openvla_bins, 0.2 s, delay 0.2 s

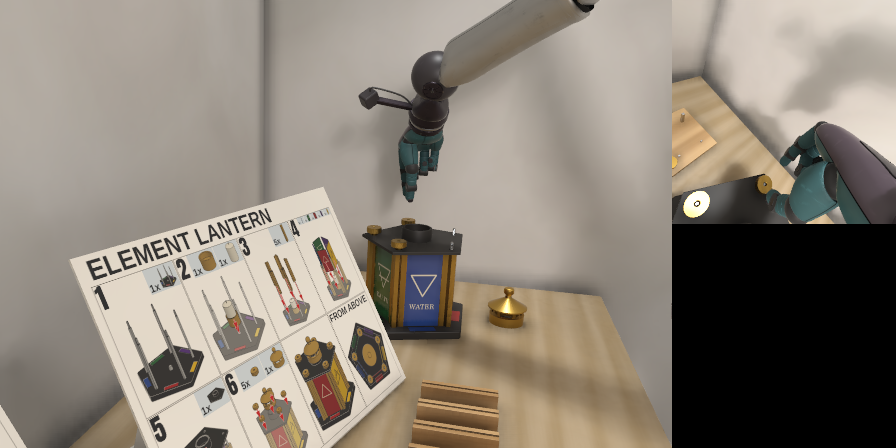R 130 -59 1146, -3 97 26, -3 -26 97, 19, tips 15 24 124, 14 72 127, 6 43 75, -10 41 66, -22 39 59. Base. Camera 1255, 3 -96 -26

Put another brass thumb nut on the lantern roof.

101 134 117 132 67 111 51 128 128 128 128 128 128 128 128 128 128 128 128 128 128 128 128 128 128
